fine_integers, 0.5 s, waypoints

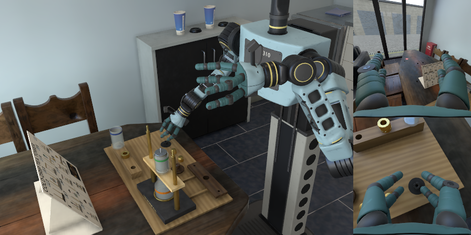R 351 -377 81, 60 -23 -77, -36 -93 -1, 35, tips 18 -26 132, 19 26 131, -19 26 131, -19 -26 131. L 517 270 645, 93 -37 -7, -37 -93 2, 112, tips 19 66 131, 19 -66 131, -19 -66 131, -19 66 131. Base. Camera 900 886 992, -38 -77 -51, -88 47 -6
35053,-37703,8089,27994,-5269,10155,3546,1847,-2565,13152,1857,2601,13125,-1857,2609,13139,-1857,-2608,13100,51736,26990,64533,20824,-3752,19339,11170,1857,6610,13104,1857,-6611,13103,-1857,-6611,13103,-1857,6614,13101,0,0,0

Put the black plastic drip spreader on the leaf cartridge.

35789,-39396,4025,27724,-5785,10010,3549,1847,-2574,13069,1857,2593,13131,-1857,2581,13154,-1857,-2601,13144,51795,27007,64506,20833,-3748,19338,11170,1857,6612,13103,1857,-6616,13100,-1857,-6616,13100,-1857,6616,13100,-12,-5,-1
